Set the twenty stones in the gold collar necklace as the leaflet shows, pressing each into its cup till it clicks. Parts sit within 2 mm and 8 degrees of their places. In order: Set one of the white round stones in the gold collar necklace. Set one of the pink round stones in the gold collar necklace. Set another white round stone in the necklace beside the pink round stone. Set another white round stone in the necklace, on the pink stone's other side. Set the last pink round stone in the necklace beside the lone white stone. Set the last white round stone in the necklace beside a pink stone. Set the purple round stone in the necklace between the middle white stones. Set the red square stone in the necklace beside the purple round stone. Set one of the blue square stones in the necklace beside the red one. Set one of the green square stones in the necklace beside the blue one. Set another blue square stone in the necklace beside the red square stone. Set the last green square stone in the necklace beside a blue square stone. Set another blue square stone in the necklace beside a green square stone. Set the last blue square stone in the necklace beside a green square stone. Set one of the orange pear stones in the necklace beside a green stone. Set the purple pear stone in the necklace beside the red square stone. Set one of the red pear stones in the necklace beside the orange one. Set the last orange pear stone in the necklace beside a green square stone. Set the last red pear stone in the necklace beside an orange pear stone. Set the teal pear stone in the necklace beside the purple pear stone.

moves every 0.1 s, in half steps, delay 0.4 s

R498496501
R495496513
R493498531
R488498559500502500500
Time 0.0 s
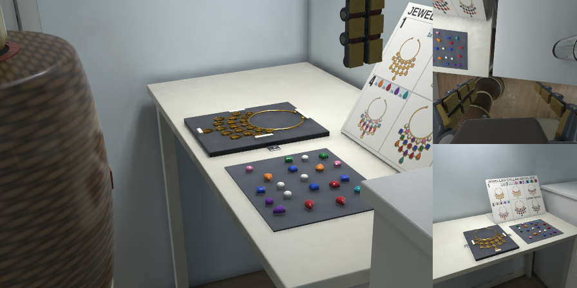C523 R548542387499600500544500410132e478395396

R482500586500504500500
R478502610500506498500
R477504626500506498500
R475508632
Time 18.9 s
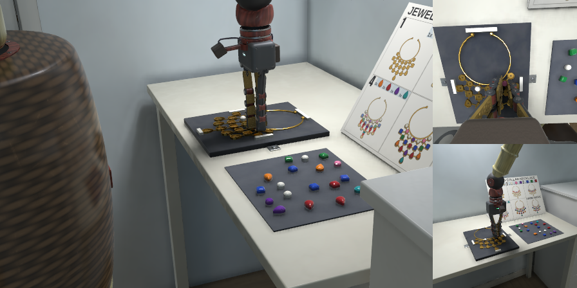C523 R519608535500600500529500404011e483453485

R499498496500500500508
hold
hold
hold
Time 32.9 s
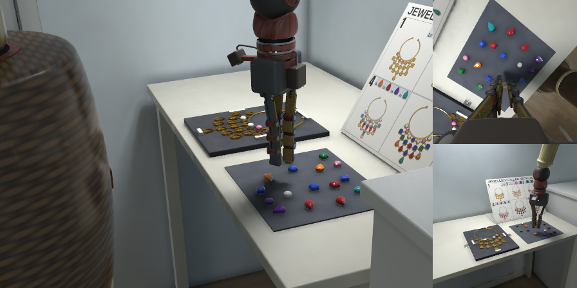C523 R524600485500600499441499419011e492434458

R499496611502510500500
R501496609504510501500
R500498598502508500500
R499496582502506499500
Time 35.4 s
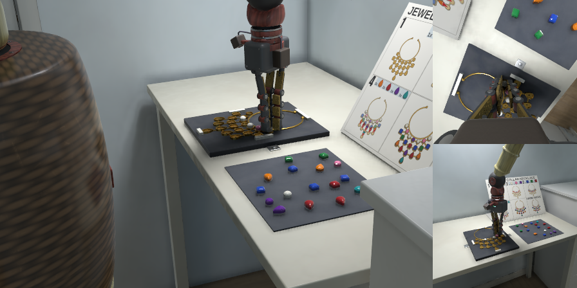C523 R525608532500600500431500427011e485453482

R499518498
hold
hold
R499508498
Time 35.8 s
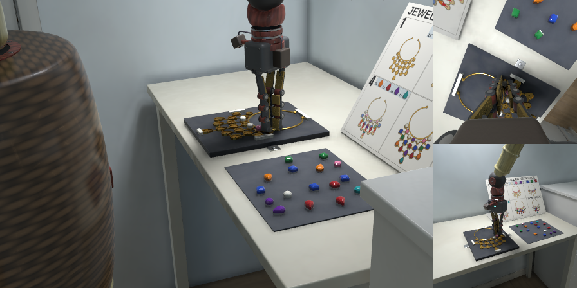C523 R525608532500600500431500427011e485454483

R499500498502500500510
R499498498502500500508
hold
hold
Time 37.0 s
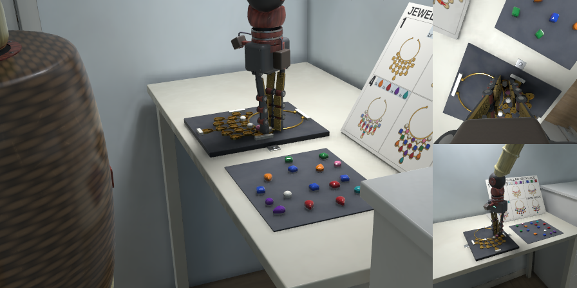C523 R525608532500600500431500427019e486453483

R550482425500506500500
R560488409500506500500
R566494402498506500500
R567500399498506500500
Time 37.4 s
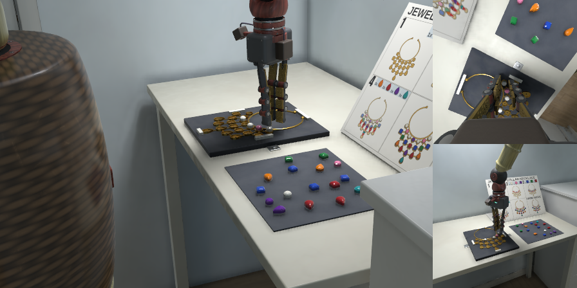C523 R527602528500600500431500428019e487447478

R564506400498506500500
R558512409500506500500
R548512425500506498500
R535512447
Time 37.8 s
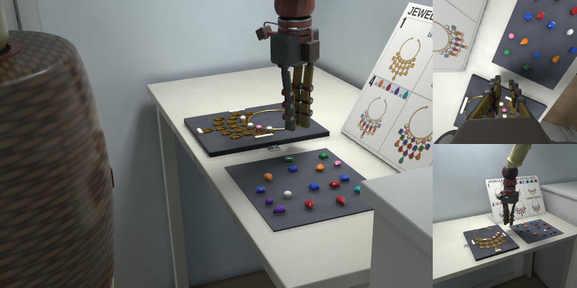C523 R540600510500600500428500431019e496444467

R520508466
R510504484498500500500
hold
R500496498
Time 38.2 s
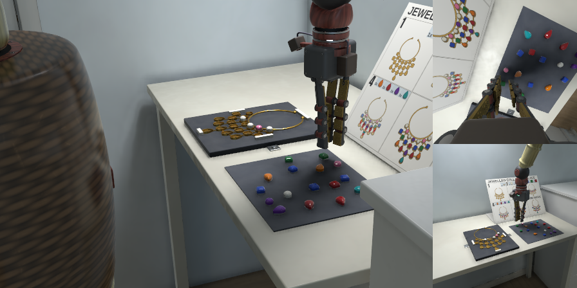C523 R552604492500600501425500434019e503446458

hold
hold
hold
R499496498
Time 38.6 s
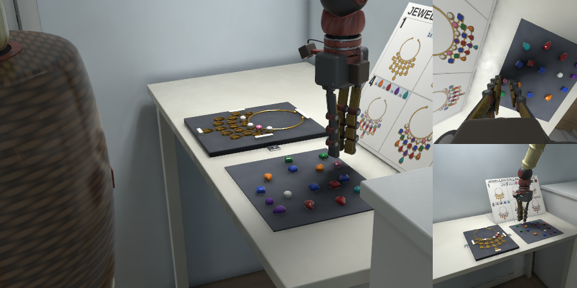C523 R554605490500600500425500434019e504447458

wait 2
R497506497
R495518497
R495524497
R499520498
R500512498
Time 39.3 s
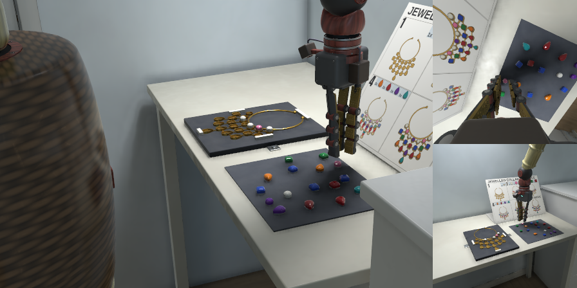C523 R553605490500600500425500434019e504447458

R499506498
hold
R499498498
R499498498500500500481
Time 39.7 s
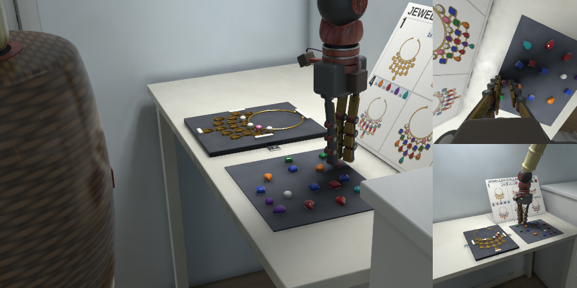C523 R553610490500600500425500434019e505451458

hold
R499496498
hold
hold
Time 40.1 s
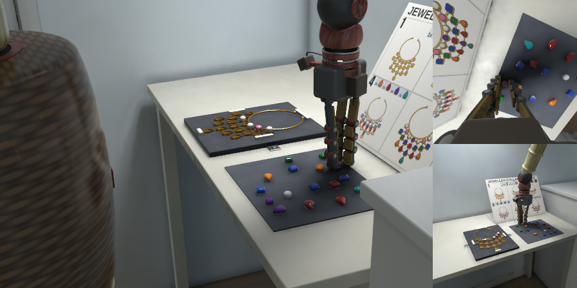C523 R553611490500600500425500434019e506452459

hold
hold
hold
hold
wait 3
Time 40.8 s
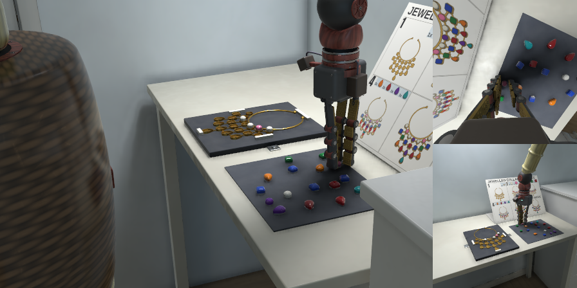C523 R553611490500600500425500434017e506452459

hold
hold
hold
hold
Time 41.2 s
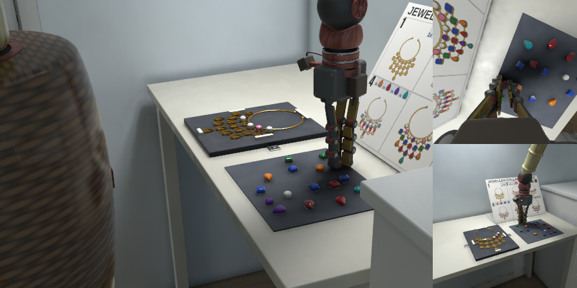C523 R553611490500600500425500434012e506452459

R499480498
R498464500
R491452512500502498500
R479456530
R463464553500504500500
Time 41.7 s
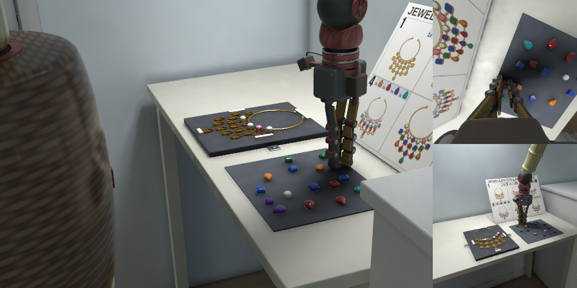C523 R553610490500600500425500434011e505451458

R454474575500506502500
R444484592500506502500
R438490598502506500500
R435494602502508500500
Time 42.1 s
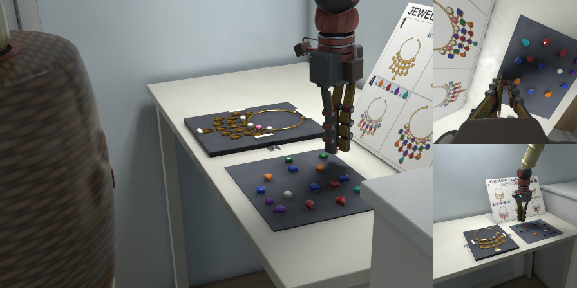C523 R550602494501600500424501435011e500444461

R433496601502508500500
R435496602502508500500
R435496602502506500500
R435496604502506500500
